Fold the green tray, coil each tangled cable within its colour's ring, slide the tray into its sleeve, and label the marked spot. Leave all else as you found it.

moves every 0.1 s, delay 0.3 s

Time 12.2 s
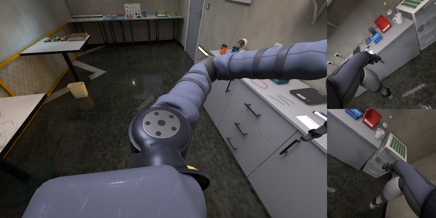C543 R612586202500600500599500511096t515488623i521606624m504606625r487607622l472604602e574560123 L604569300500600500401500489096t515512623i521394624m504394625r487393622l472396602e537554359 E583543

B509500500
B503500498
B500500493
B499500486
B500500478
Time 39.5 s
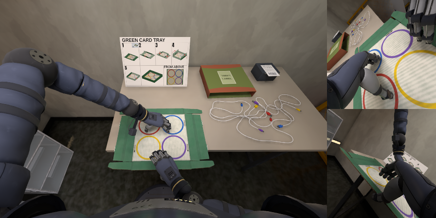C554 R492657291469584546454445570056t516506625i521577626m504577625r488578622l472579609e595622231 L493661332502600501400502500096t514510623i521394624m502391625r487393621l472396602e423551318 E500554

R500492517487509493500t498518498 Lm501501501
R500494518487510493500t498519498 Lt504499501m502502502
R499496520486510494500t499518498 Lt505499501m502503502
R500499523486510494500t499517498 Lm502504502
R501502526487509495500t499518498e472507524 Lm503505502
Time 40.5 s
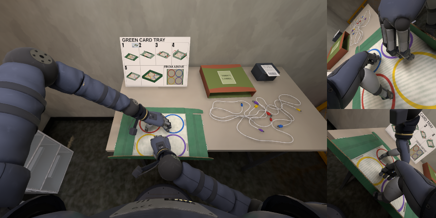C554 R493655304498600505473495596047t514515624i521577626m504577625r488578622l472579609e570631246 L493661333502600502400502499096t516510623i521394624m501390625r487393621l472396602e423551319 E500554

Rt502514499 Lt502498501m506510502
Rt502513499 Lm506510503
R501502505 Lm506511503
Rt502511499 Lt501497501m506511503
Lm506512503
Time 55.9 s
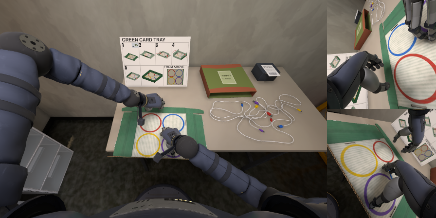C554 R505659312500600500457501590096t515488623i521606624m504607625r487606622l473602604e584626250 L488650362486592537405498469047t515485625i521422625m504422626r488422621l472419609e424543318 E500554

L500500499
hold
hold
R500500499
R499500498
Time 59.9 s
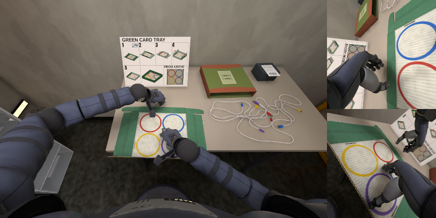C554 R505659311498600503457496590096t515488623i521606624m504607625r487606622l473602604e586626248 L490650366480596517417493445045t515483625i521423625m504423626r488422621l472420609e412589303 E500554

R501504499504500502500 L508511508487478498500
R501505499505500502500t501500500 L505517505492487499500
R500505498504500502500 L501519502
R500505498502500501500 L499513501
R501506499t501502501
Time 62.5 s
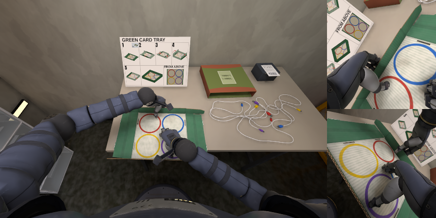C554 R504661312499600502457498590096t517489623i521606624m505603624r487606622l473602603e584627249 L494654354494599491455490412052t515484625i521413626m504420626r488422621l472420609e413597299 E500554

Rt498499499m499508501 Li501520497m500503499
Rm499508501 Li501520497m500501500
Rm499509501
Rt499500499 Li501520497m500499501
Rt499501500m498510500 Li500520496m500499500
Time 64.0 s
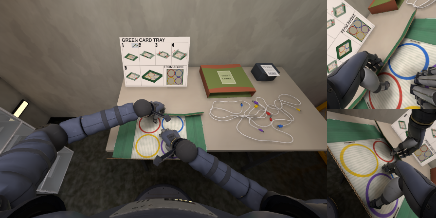C554 R504661312499600502457498590096t515490622i521606624m504609625r487606622l473603603e584627249 L494656349498600498455498410047t515484625i522420625m504423625r488422621l472420609e410600295 E500554

Rm499498500 Li499525495
Rm499496501
Rm500494502 Li500526495
Rm500492503 L497508494
Rm500491503 Li500526494
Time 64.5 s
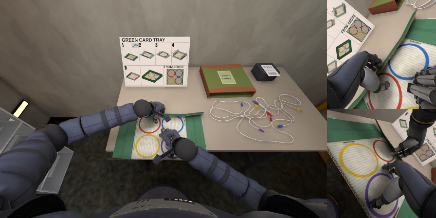C554 R504662312499600501457499590096t516489623i521606624m503616624r487606622l473603603e584627249 L494656349499600498455498411047t515484625i521420625m504423625r488422621l472420609e410600295 E500554

Rt499504500m500489503 Li499527494
Rm500487504
Rm499487504
Rt499504501m499485504 Li499525494
Rm499484504
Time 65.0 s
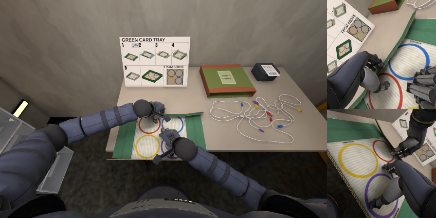C554 R504662312499600501457499590096t516488623i521606624m504614623r487606622l473603603e584627249 L494656349499600498455498410046t515484625i522422625m504423625r488422621l472420609e410600294 E500554

Rm499484503
Rm498485503
Li500519495
Rm497487503 Li500518495
Li500517496
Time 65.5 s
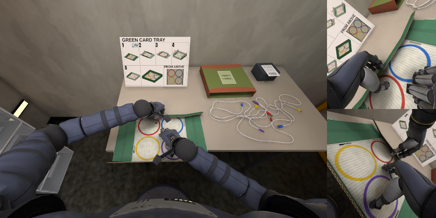C554 R504661312499600502456498590096t515489622i521606624m505608624r487606622l472603603e584627249 L494656348499600498455498411043t515484625i521428625m504423625r488422621l472420609e410600294 E500554

Rm497487503 Li500516496
Li500515496
Rm497486504 Li500514497
Li500513497
Li500512497
Rm496486503 Li501512498
Li501511498
Li501510498
Li500510498
Rm497485502 L500504499i500509498e501496504
Rt501503500 L500495503497500502500i500509499
L500487507497500502500i500508499
Rt501503501 L500482510
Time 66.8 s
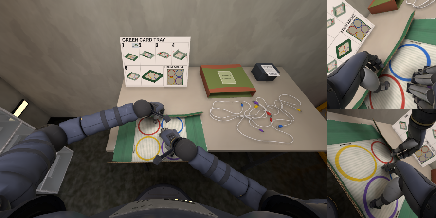C554 R504661313498600502456497590096t514490623i521606624m504607625r487606622l472603603e585627249 L494656348499600498455497411044t515484625i521426625m504423625r488422621l472420609e410600295 E500554

Rt502503501 L501485508498501501500i500503500
Rt502502501 L501492505i500498500
Rm496485503 Li500492501
Li500491501
hold
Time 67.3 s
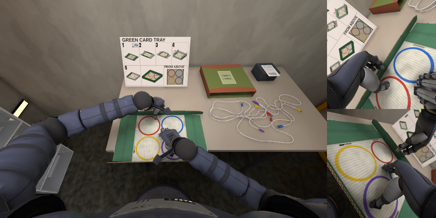C554 R504661313499600502456498590096t515490622i521606624m504607625r487606622l472603603e585627249 L494649351497600494455493411041t515484625i521433624m504423625r488422621l472420609e411596298 E500554

Li500497500
L501501502
L502502503
hold
hold
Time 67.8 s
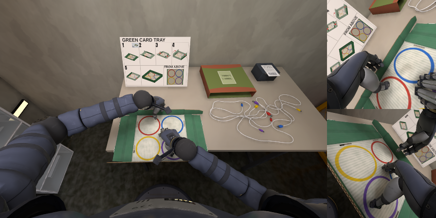C554 R504661313499600502456497590096t515490623i521606624m504607625r487606622l472603603e585627249 L494649351497600494455493411045t515483625i521423625m504423625r488422621l472420609e411595299 E500554

L500501502
Rm497485502
Rt503502500
hold
hold
Rt502502501
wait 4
Rm497485503
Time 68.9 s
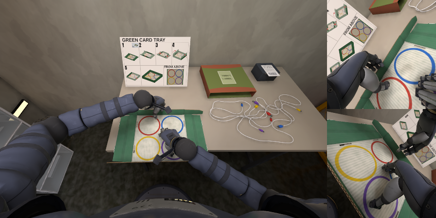C554 R504661313499600502456498590096t516490623i521606624m504606625r487606622l472603603e585627249 L494649352497600494455493411045t515483625i521423625m504423625r488422621l472420609e412595299 E500554

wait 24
R506504498t500513503i500490501m499488501r500495500l500495503 L500489500500501500500t500506500i500494500m500494500r500495500l500495500
R506493498t500518502i500484501m500486500r500488500l500490505 L500479498500504500500t500514500i500486500m500486500r500486500l500488499
R504478499t499515501i500486501r500489500l500490505 L498482492500510499500t500522500i500479500m500479500r500481500l500483496
R501463501t499508499i500488500m501489499r500489500l500490504e494498517 L496493486500517499500t500523498i500480499m500477500r500480500l500483493
R500459503499500500500t499507499i500488500m500488500r500489500l500489502e496497520 L494500483501520499500i500488499m500485500r500488500l500490495
R503463507501499501500t500508500i500489500m500488500r500489500l500489501 L495502483501520499500i500493499r500491500l500493496
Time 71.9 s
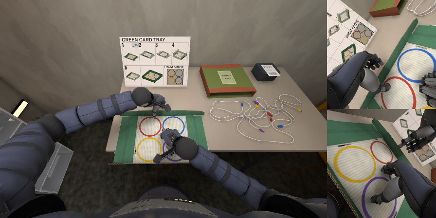C554 R505657311501600499457501590071t516506625i521591625m504593625r487596622l472595607e584626250 L494643350497600494449493414073t515497625i521409626m504409625r488409622l472407608e408593299 E500554

R511477519504496503500t500503500i500495500m500495500r500489500l500496500 L496503483500520499500
R518491530506494505500t500503500i500497500m500495500r500495500l500497500 L496502484500520499500
R522499536508493506500t500498500i500499500m500499500r500495500l500498500 L496503483500520499500
R522500536508492507500t501521496i500488498m500494499 L495503483500520499500e488490497
R521500536508492507500t500502500i500499500m500498500 L495502483501520499500e489489498
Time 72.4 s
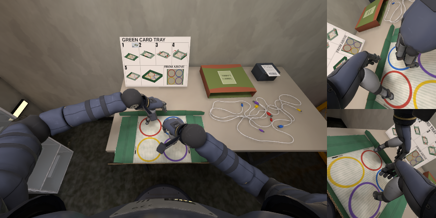C554 R509642317498600502454497589051t515514625i521578625m504581625r487581622l472583609e585624257 L492643342497600497423495436096t515512623i521394624m504394625r487393622l473398603e402590296 E500554

R521500536509493507500t501515497i500494499m500495499 L495502484501520499500
R522500536509493506500t500491502i500506501m500501501 L495503483500520499500
R522500536509493506500t500493501 L495502484500520499500
R522500536508492507500 L496503484500520499500
R521500536508492507500m500501500 L495506485500518499500
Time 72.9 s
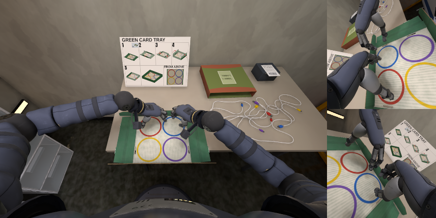C554 R519642337485598516443478579033t516526623i521572625m504575625r488578622l473580609e600616259 L489645333497600499405497468096t515512623i521395624m504394625r487393622l473397603e396585295 E500554

R521500536508493507500 L496510489500513499500
R521500536508493507500 L498514494500508499500
R521500535508493507500e505486516 L500516497
R520500534508494506500e494500511 L500517499
R514500526507495505500 L500517500
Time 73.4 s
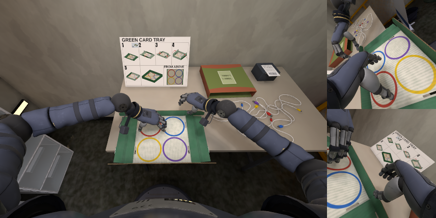C554 R530642357470592527436460566045t515517624i521577626m504577626r488578622l473580609e610605266 L487648326499600500400499498096t515512623i521395624m504394625r487393622l473397603e393584293 E500554

R511499519505496504500 L499516500
R505500510503497502500 L499511500
hold
hold
hold
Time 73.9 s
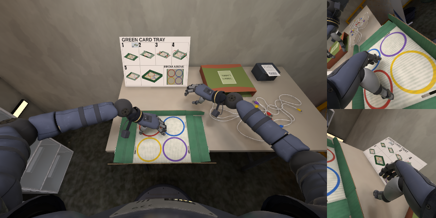C554 R539641371459585534435447555046t515517624i521577626m504577625r488578622l472580609e608604272 L487656326499600500400499499096t515512623i521395624m504394625r487393622l473397603e395588292 E500554

hold
hold
L500499499
L500498498
hold
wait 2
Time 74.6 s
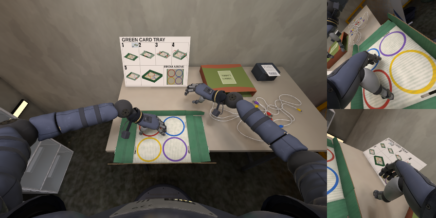C554 R538641372459585534435447554046t515517624i521577626m504577625r488578622l473580609e607604272 L487656325499600500400499499096t515512623i521395624m504394625r487393622l473397603e395588292 E500554

hold
L499509500
L499517500
L500518499
L501515500
L499512499
R500501500 L498511499m500498501
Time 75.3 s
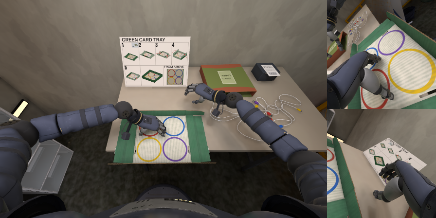C554 R538641372459585534435447554046t515517624i521577626m504577625r488578622l473580609e607604272 L486660325499600500400499499096t515512623i521395624m504394625r487393622l472397603e396590292 E500554

Lm500497501
hold
Lm499496502
hold
hold
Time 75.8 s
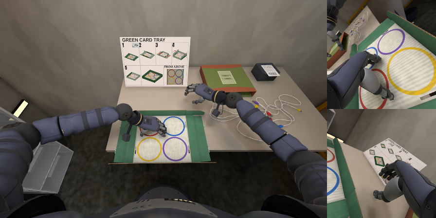C554 R538641372459585534435447554046t515517624i521577626m504577625r488578622l473580609e607605273 L487661326503600501400503499096t515512623i521395624m505396624r487393622l472397603e396591291 E500554

R504513499 Lm498495501
R508526494
R508531489 Lm498494501
R507526484
R505513473 Lt500499500
R501500464e522493472 Lm498493501
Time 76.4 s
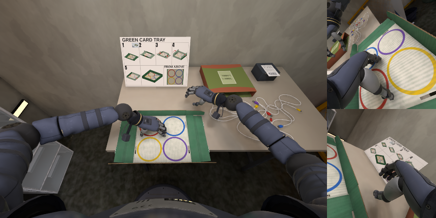C554 R540646370460585534435447554046t515517624i521577626m504577625r488578622l472580609e606607271 L487661326503600501400503499096t515512623i521395624m505395625r487393622l472397603e396591291 E500554

R490495462e523488477 Lm497493500
R477494467t500499500 Lt501499500
R465497477t500499500 Lt501497500
R459499490 Lt501496501m498492500
R458501505t501499500
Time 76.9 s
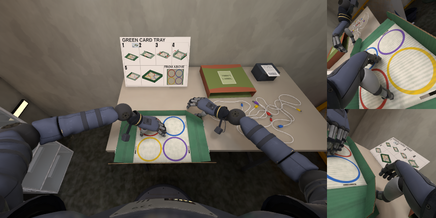C554 R540651355460585534435447554045t515517624i521577626m504577625r488578622l472580609e612607259 L487661326503600502400503499096t515512623i521395624m504395626r487393622l472397603e396591291 E500554

R461503516 Lt501497501m498493500
R471504521
R482504521 Lm498492499
R493503514t500501500
R499502504
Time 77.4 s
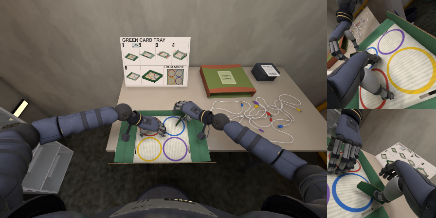C554 R520650351459585534435447554047t515515624i521577626m504577625r488578622l472580609e607609265 L487661326503600501400503500096t515511623i521395624m504394626r487393622l472397603e396591291 E500554

R506500495
R511496488t500501500 Lm498496500
R512488488
R509482491 Lm498497501
R505480496
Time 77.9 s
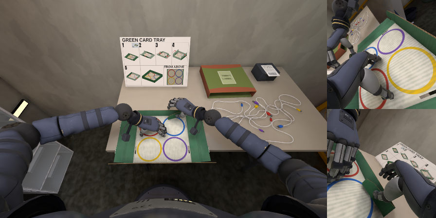C554 R516651355460585534435447554047t515516624i521577626m504577625r488578622l472580609e604611267 L487661326502600501400502500096t515511623i521395624m504391625r487393622l472397603e396591291 E500554

R501484499 Lm498498501
R500491501
Lm499499501
hold
R501501502
